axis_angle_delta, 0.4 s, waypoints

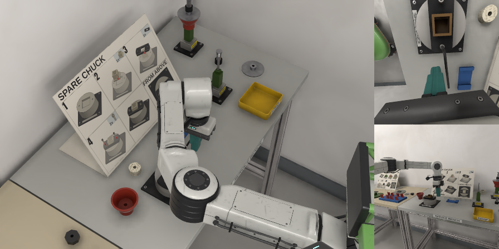R 744 -376 94, 1 -1 -100, 97 -26 1, 0. Base. Camera 614 553 1320, 11 -63 -77, -99 -17 0

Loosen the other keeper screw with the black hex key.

position: -0.4 0.2 0.9; rotation: -0.15 -0.99 -0.07 22.2; gripper: 1.9
base: 0.0 0.0 0.0
